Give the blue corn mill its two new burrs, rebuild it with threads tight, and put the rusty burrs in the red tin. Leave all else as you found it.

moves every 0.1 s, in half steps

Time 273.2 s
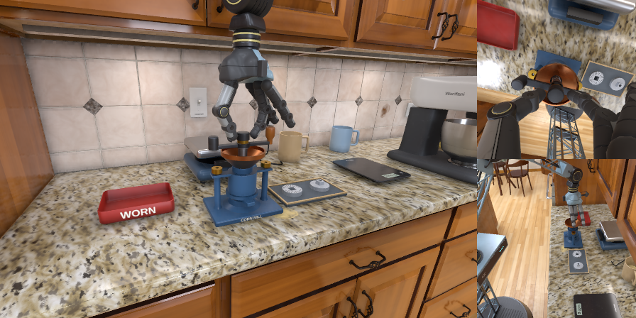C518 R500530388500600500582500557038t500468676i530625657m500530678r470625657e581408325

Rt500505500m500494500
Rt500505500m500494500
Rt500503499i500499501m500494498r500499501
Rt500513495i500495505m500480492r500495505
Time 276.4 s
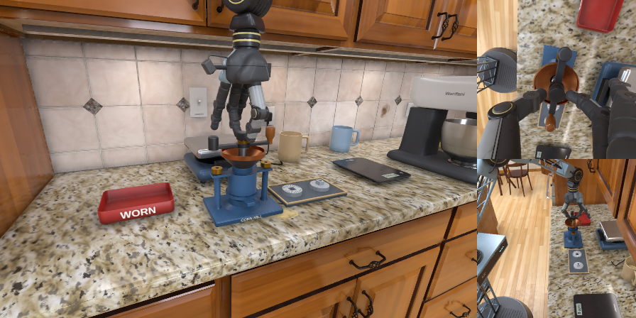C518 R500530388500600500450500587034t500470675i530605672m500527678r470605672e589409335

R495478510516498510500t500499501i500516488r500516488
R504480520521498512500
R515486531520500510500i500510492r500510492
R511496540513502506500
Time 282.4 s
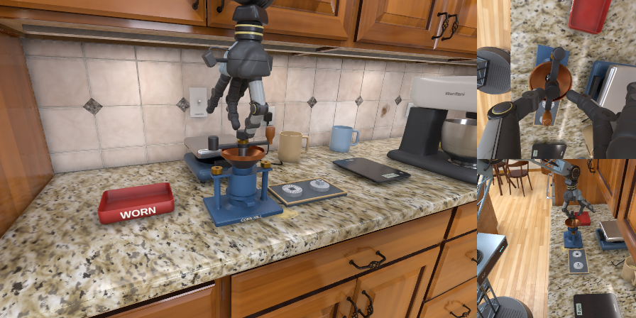C518 R499526390495599509450489586040t500466677i530624657m500529678r470624657e591406330

R514494542513500506500t500503499
R503498547t500505498
R482504540t500506498
R470504529t500506498
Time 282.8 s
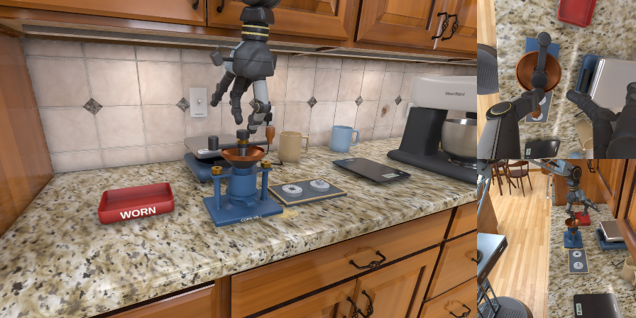C518 R500525399492599514450484585040t500466676i530624657m500529678r470624657e592406331

R460502511501500502500t500505499
R453502497t500504500
R460502482
R473500471t500499501
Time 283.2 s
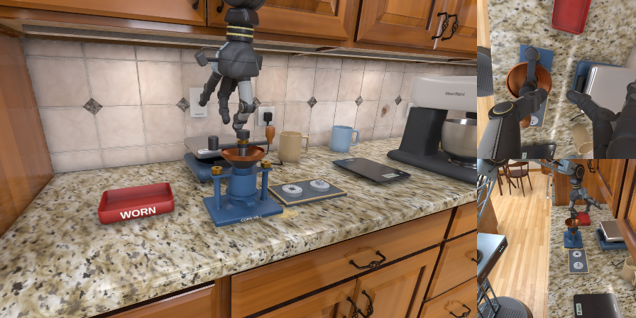C518 R492526399492599514450483585035t500471675i530624657m500529678r470624657e587409333

R488498464t500497501
R501498460
R519500462t500494501
R532502470
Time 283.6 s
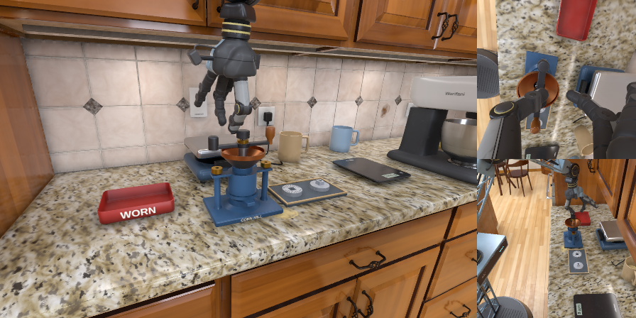C518 R491525391491598515450483585033t500473675i530624657m500529678r470624657e588407329

R542502486t500493502
R546502504t500493502
R542502520t500493502
R534504533
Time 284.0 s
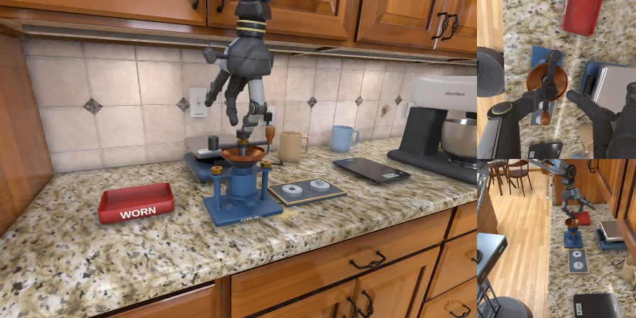C518 R499525390491599515450483585039t500466676i530624657m500529678r470624657e593404326

R516504541
R504502543t500501500
R505502534t500504499
R513504519500500500500t500506499
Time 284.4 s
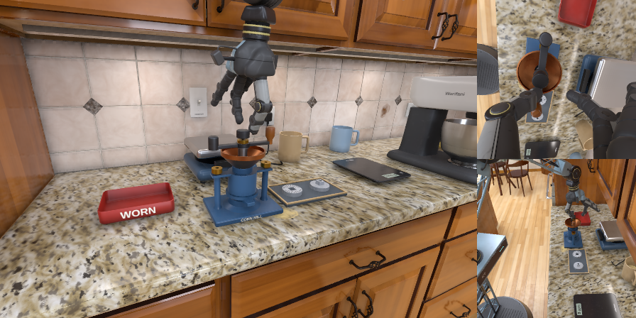C518 R501525398492599514450483585044t500462677i530624657m500529678r470624657e593405330

R516504486492500496500t500506499
R511504458484500490500
R490512451481500487500
R471520457482500489500e470526531
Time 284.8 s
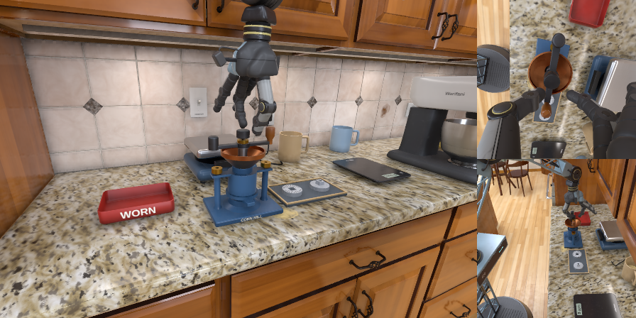C518 R503527392497600506449494586038t500467676i530624657m500529678r470624657e592406331

R475516475487500494500
hold
hold
hold
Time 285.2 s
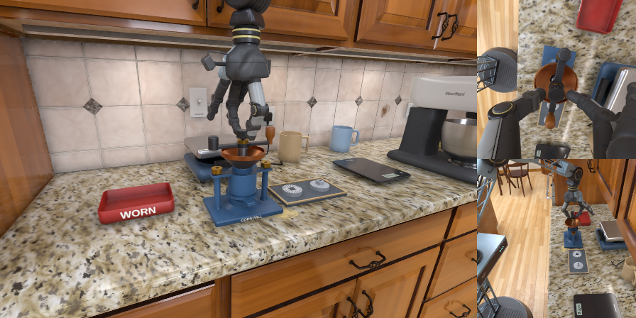C518 R499528388500600500449500586038t500468676i530624657m500529678r470624657e589409334

R497492505508500504500
R497482509516500510500
R506480519521500512500
R516486530520500510500
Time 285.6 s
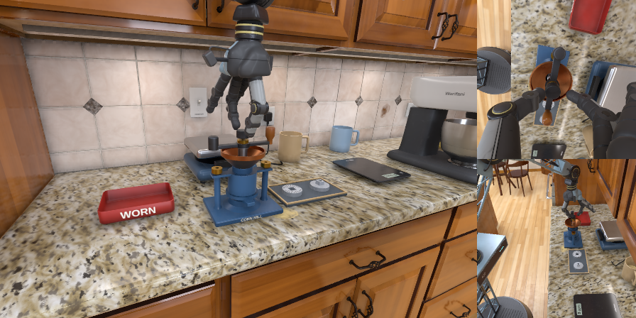C518 R499526390494599509450489586040t500466676i530624657m500529678r470624657e592406330

R513496540513500506500
R499500542t500504499
R482502540t500505499
R471504535t500506499
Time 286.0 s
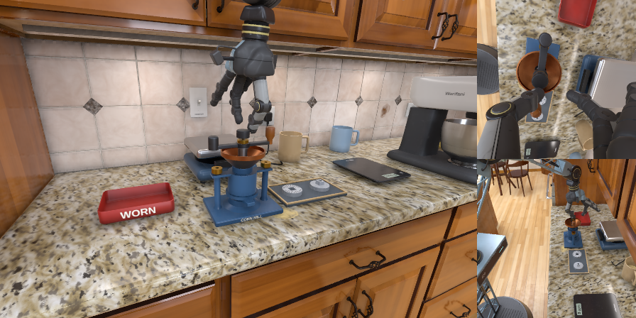C518 R500525398492599514450484585041t500465676i530624657m500529678r470624657e592406331

R477504527t500506499
R495504516t500505499
R525500498t500501500
R543498477t500499500
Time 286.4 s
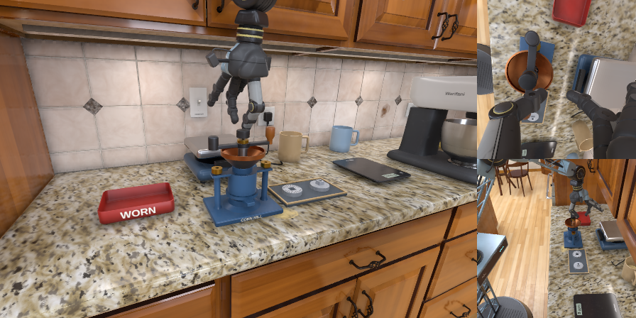C518 R498526402492599514450484585035t500470675i530624657m500529678r470624657e591407333

R534500457492500496500t500498500
R513506445484500490500
R485516448479500488500
R468520456479500488500
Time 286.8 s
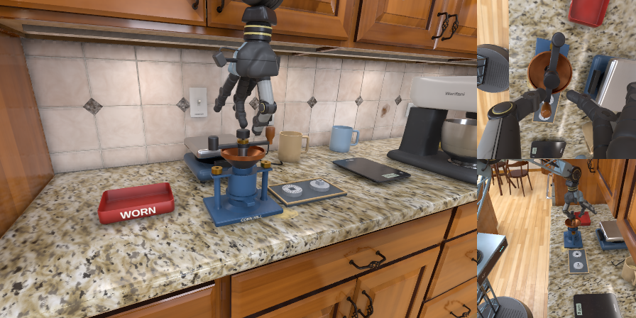C518 R503527392497600506450493586037t500469675i530624657m500529678r470624657e592406331

R474514473487500492500
hold
hold
hold
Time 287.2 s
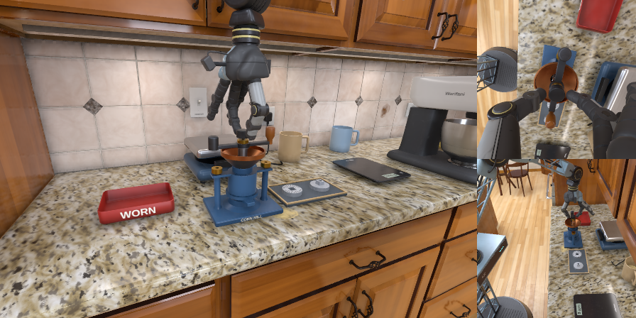C518 R500528388500600501449500586037t500469675i530624657m500529678r470624657e589409334

Rt500501500m500499500
Rt500504500m500495500
hold
Rt500504500m500495500
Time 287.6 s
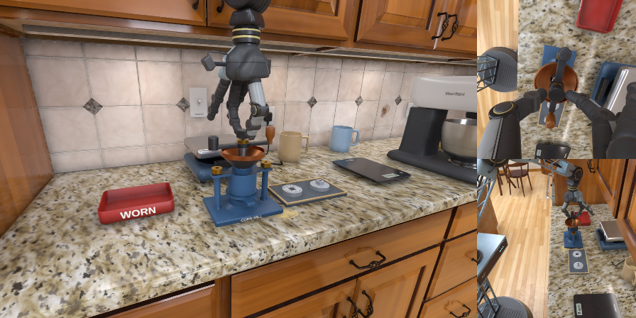C518 R500528388500600500449500586032t500471675i530624657m500526678r470624657e589409334

Rt500504500m500500501
Rt500504501m500501500
Rt500505499i500498502m500489497r500498502
Rt500511496i500493506m500478492r500493506
R500500500500494500500t500517493m500469487
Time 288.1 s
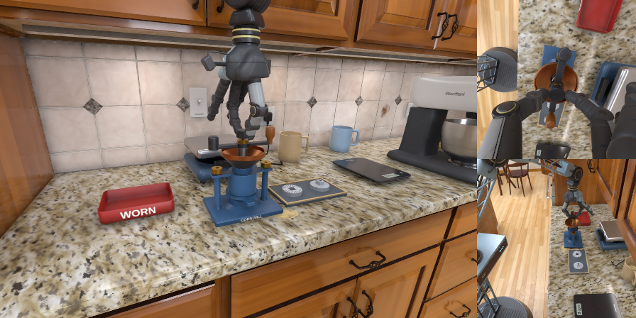C518 R500529388500600500449500586027t500474676i530622659m500524678r470622659e589409334

R500498500500466500500i500492506m500471488r500492506
R500496500500436500500t500518493i500492506m500470487r500492506
R500496500500420500500i500492506r500492506
R502496499500418500500i500492505r500492505
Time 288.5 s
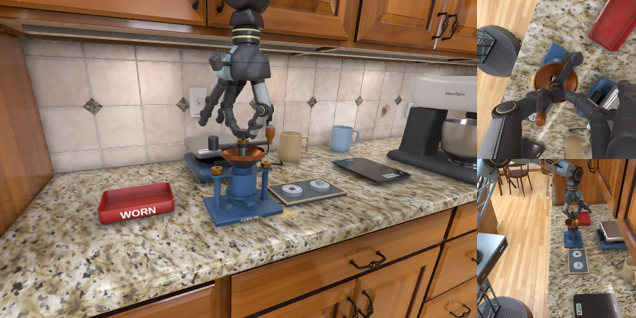C518 R499529388500600500420500561025t500475675i530613667m500523678r470613667e591410337

R502496499500418500500i500492505r500492505
R502496499500416500500i500492505r500492505
R502496499500416500500i500492505r500492505
R502496499500418500500i500492504r500492504
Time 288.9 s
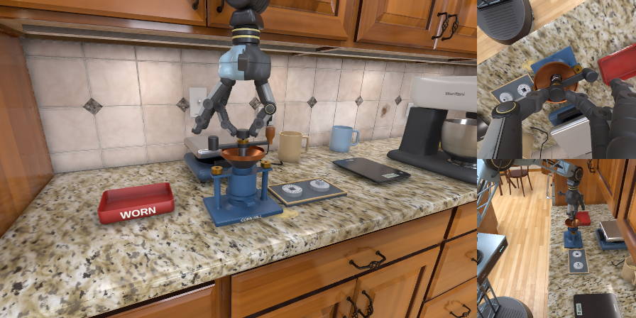C518 R499528388500600500400500504025t500475675i530603673m500523678r470603673e594411342

R502496499500418500500e521510531
R502496499500418500500
R504496499500418500500i500496501r500496501
R504496499500418500500
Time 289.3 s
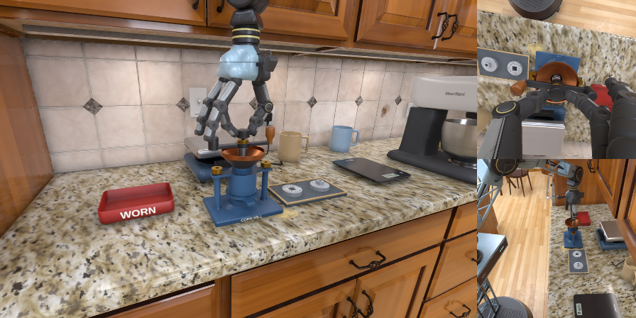C518 R499528388500600500412500453025t500475675i530597675m500523678r470597675e598413348

R504496499500418500500
R504496499500418500500
R502498499501418497500
R500498500501416497500
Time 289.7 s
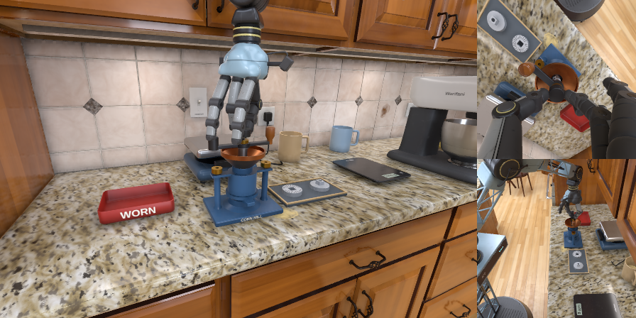C518 R500528388500600500462500408025t500475675i530594676m500523678r470594676e602416353

R500498500500416500500
R501498502498418501500
R501498502500418500500e521524537
R500498500500424500500
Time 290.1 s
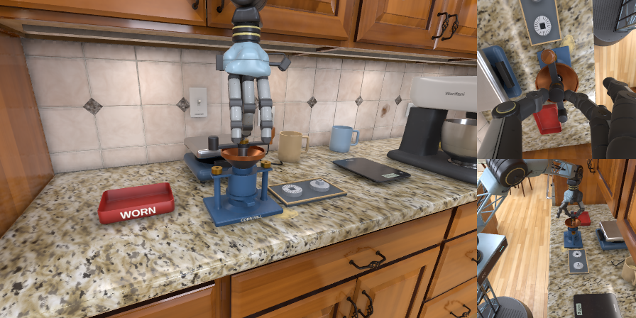C518 R500527389500600500522500402025t500475675i530594676m500523678r470594676e605420360

R499498498500452500500
hold
R499500498500498500500
hold
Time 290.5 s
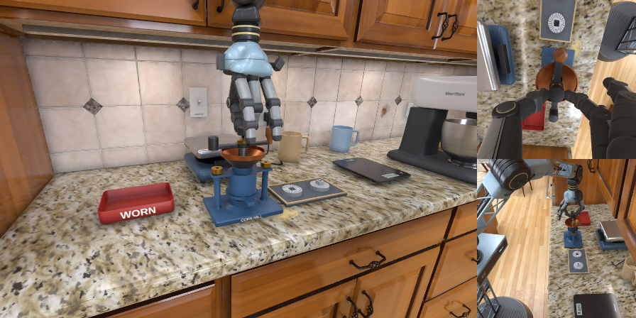C518 R499527388500600500543500410025t500475675i530594676m500523678r470594676e607422363

R503498501
R500492500
R500482500
R500470500
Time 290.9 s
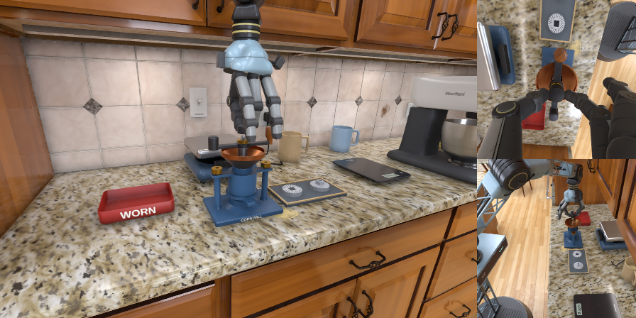C518 R499525388500600500542500409025t500475675i530594676m500523678r470594676e607422362

R501462497
R501470485500504500500
R501486470500508500500
R501506451500514500500
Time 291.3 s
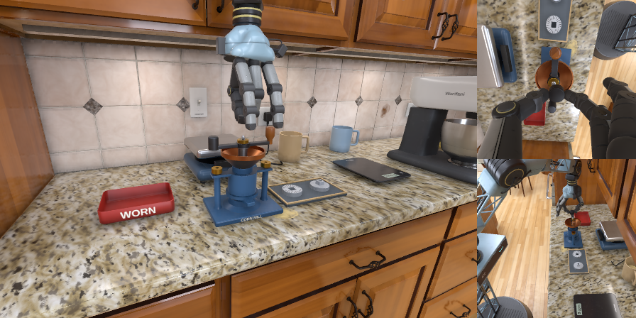C518 R500520385500600500540500408025t500475675i530594676m500523678r470594676e608419359

R501520432500520500500
R499532416500528500500
R497540408500532500500
R494546411500536500500
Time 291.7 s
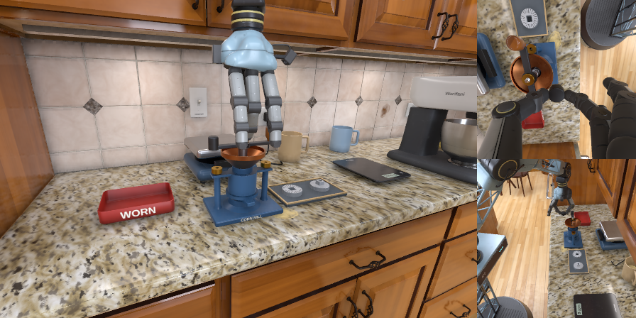C518 R500526369500600501522501402025t500475675i530594676m500523678r470594676e605413351

R490548419498538501500
R485554429498538501500
R479558437498536501500
R470562449500536500500
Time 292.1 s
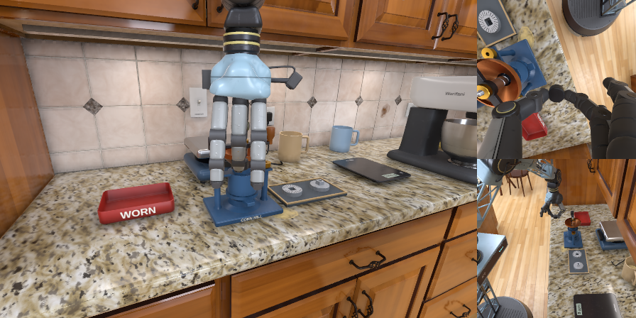C518 R496538354500600500494500400025t500475675i530594676m500523678r470594676e597412346

R464566461500536500500
R456570477498536501500
R449572494498536501500
R443572513501538502500
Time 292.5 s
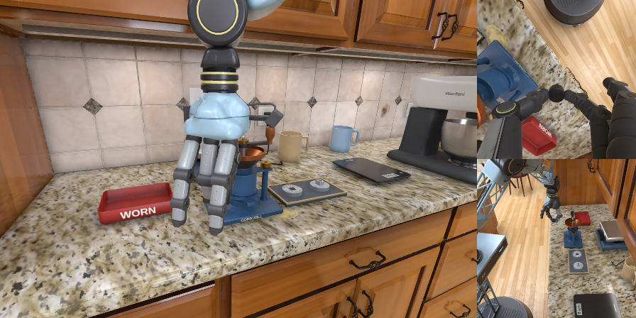C518 R488552348501600500467500406025t500475675i530594676m500523678r470594676e583419347

R439570525501536502500
R440568535501532502500
R444564540501530502500
R454554534501524502500
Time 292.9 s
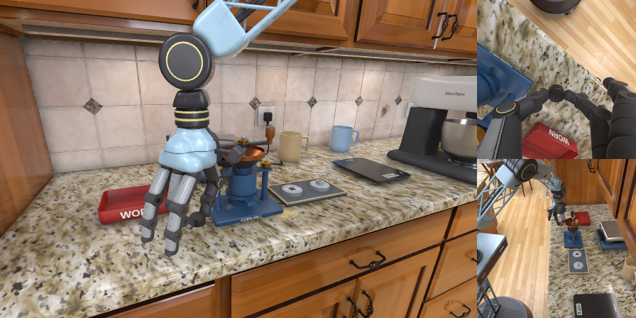C518 R475567354501600499445500417025t500475675i530594676m500523678r470594676e569431351

R466542526501516502500
R482530516e483526512
R494524508503502501500e492516509
R501518502
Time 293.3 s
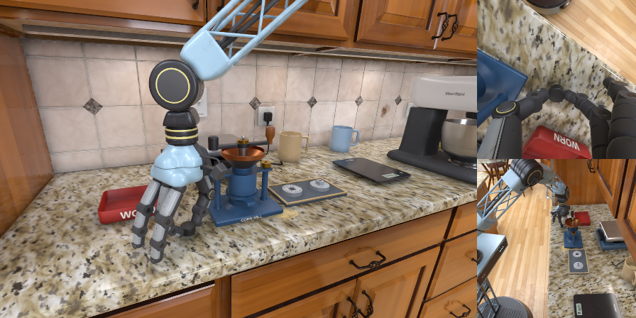C518 R470574358501600500438500421025t500475675i530594676m500523678r470594676e564437354

R502512499
R500506500
hold
hold
Rt500514495m500478492
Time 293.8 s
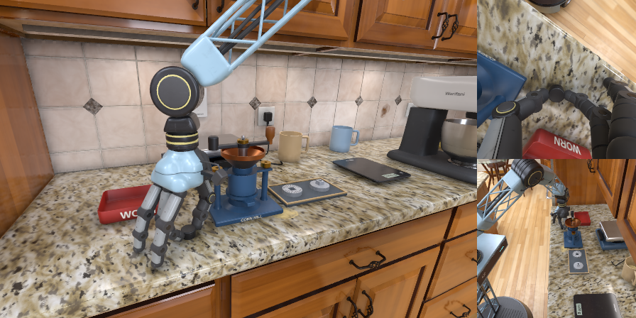C518 R470576358500600500439500421025t500475675i530594676m500523678r470594676e563438354

Rt500505499m500492498
Rt500499500m500500501
Rm500501500
Rt500499500
Rm500501499
Rt500497500i500504498m500503500r500504498
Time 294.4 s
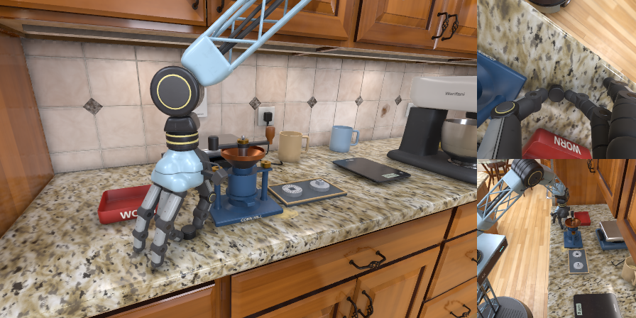C518 R470576358500600500439500421030t500472676i530594676m500525678r470594676e563438354

Rt500493500i500512494m500507500r500512494
Rt500492500i500516491r500516491
Rt500494500i500521488m500506500r500521488
Rt500498500i500514491m500504500r500514491
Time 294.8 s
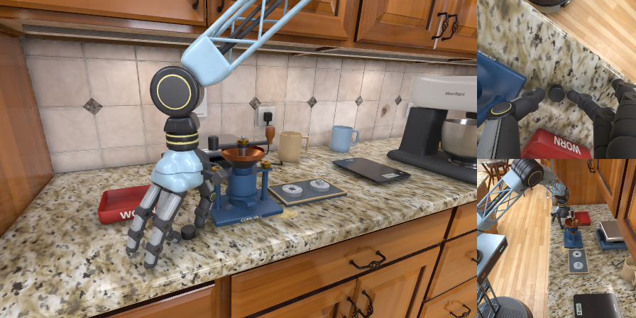C518 R470576358500600500439500421042t500466676i530610668m500531678r470610668e563438354

Rt500501500i500511492m500503500r500511492
Ri500508494r500507494
Rr500507495
Rt500503499m500495499r500503497
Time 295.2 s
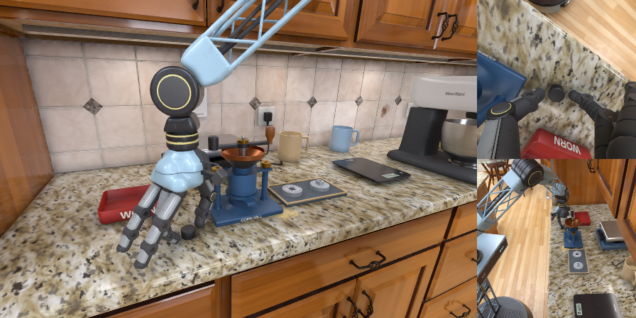C518 R470576358500600500439500421044t500466676i530623659m500533678r470623658e563438354

Rt500508498i500495504m500487497r500495504
Rt500512497i500493506m500481495r500492507
R500498500t500498501i500502498m500503501r500505496
R500490500r500510491
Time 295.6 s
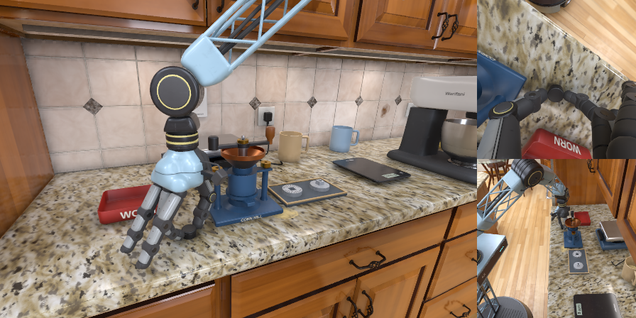C518 R470576358500600500439500421029t500472675i530619662m500524676r470617664e563438354

R500482500t500493502m500510503r500508493
R502472499t500496501m500504501r500505496
R502464499t500499500r500504496
R502462499r500502498
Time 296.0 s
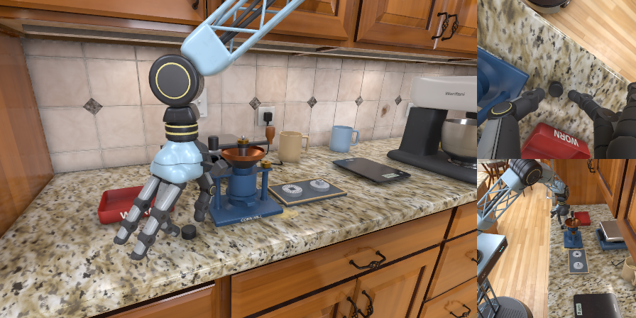C518 R470572358500600500439500421043t500466676i530625657m500532678r470623658e565435353

R501466502
R501480502
R500492500
hold
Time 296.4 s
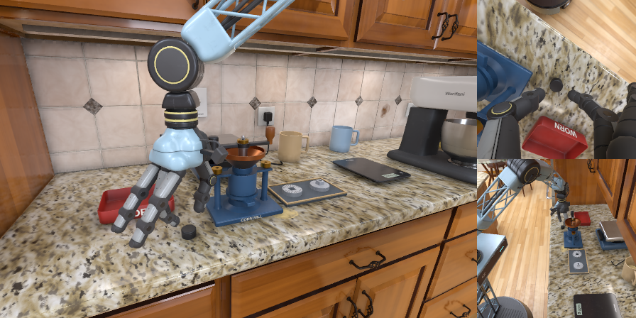C518 R470566358500600500439500421042t500467676i530625657m500532678r470625657e567433352

hold
R502482499500510500500t500498500m500501500
R502460499498520501500
R504436499498534501500
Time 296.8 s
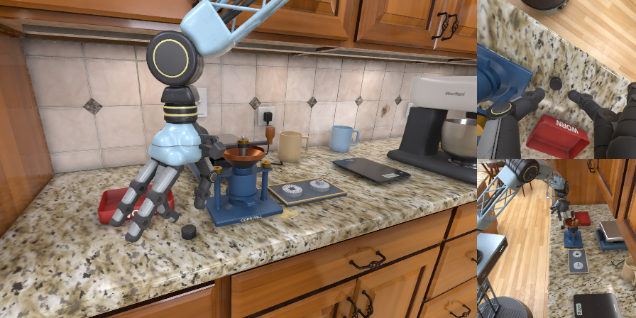C518 R470562358500600500433500426044t500466676i530625657m500532678r470625657e568431350

R506424500500544500500m500501500
R510414499500556500500
R516410499500564500500
R523412499498568501500
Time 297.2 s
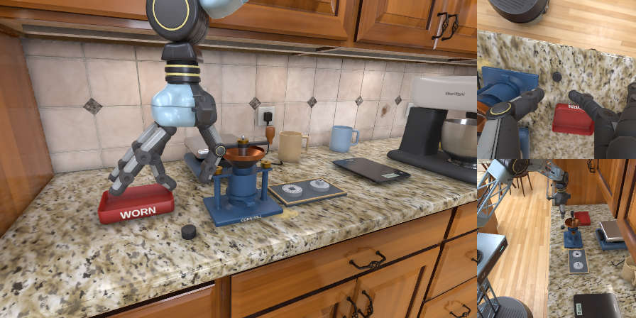C518 R472548358499600500413499451045t500465676i530625657m500533678r470625657e573421342

R527418498498570501500
R533424498500570500500
R541428503499570498500
R548436511500568500500
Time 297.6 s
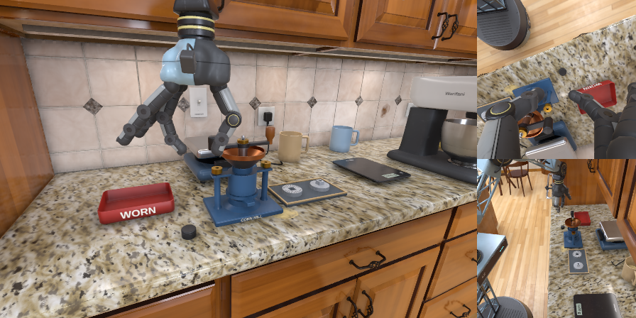C518 R479529358499600500400499508045t500465676i530625657m500533678r470625657e581410331

R553444520498568501500
R556458534498568501500
R555470551499568498500
R550488568499568498500
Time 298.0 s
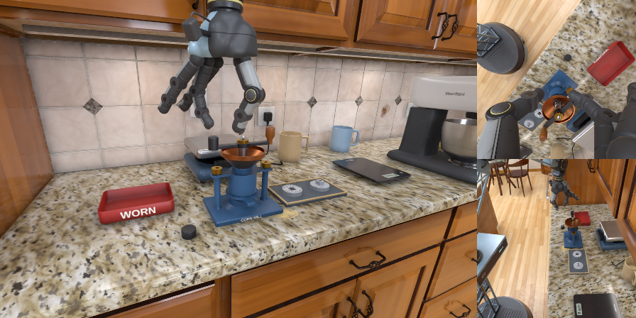C518 R491519365498600501417498555045t500465676i530625657m500533678r470625657e590404324

R543498578500568500500
R534508584500562500500
R526512580500552500500
R517514564502538499500
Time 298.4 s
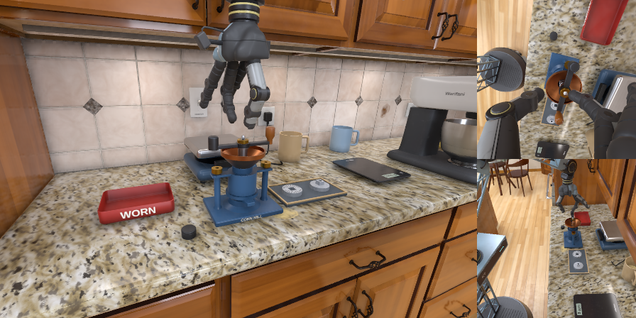C518 R498520381499600501449499586045t500465676i530625657m500533678r470625657e590405326

R511510547502526499500
R506506525
hold
R501500502500500500500
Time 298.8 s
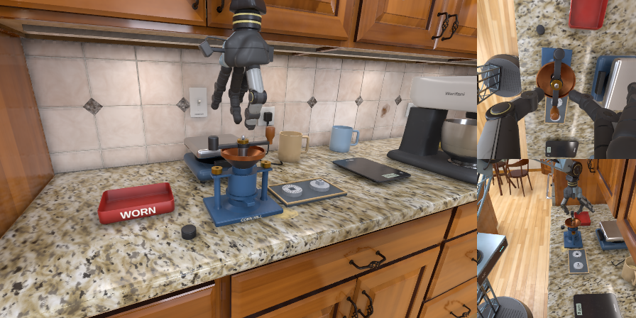C518 R499522388499600501460498592045t500465676i530625657m500533678r470625657e589406329

hold
R500502500
R502512499
R500524500502502499500
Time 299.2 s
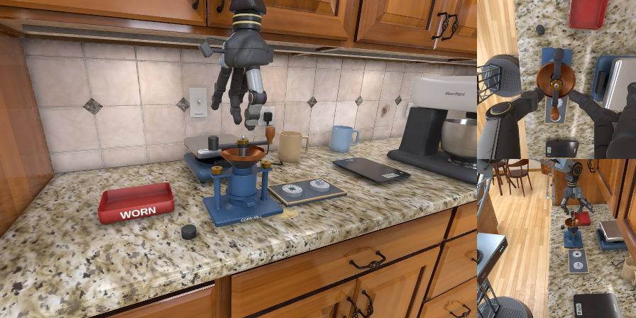C518 R499523388499600501460498592045t500465676i530625657m500533678r470625657e589407329

R501538502
R501548502500502500500
R501546502
R501540502
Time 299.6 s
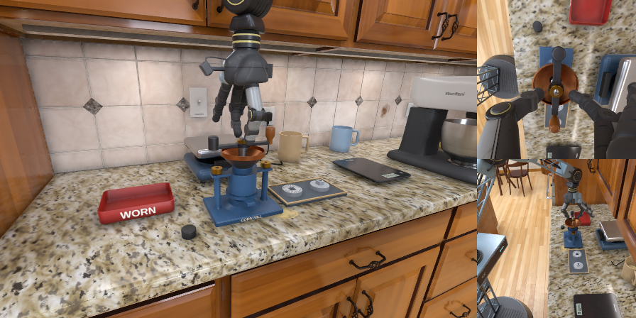C518 R500532388500600502462498592045t500465676i530625657m500533678r470625657e586409332

R500528500
R499520498
R500508500
hold
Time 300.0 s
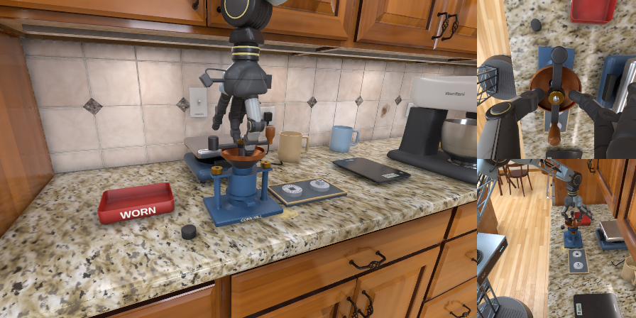C518 R499536388500600502462498592045t500465676i530625657m500533678r470625657e584410333

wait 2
Rt500502500m500498500
Rt500506500m500494500
Rt500509500m500491500
Rt500505500m500495500
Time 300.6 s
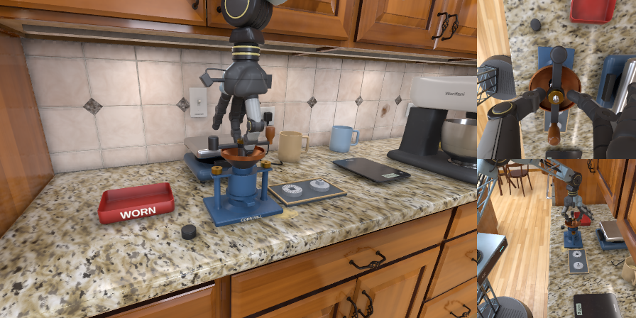C518 R499536388499600502462498592036t500469676i530625657m500529678r470625657e585410333

Rt500505500m500494500
Rt500506498i500499501m500491497r500499501
Rt500518493i500495505m500473489r500494505
Rt500529487i500493506m500458478r500493506
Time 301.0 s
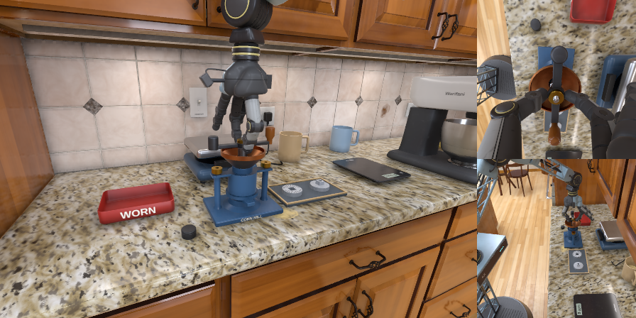C518 R499536388499600502462498592028t500473675i530623659m500524678r470622660e585410333

Rt500529487i500493506m500458478r500492506
R502490499t500529488i500492506m500457478r500492506
R502482499t500526489i500492506m500460480r500492506
R500464500t500521492i500492506m500467485r500492505
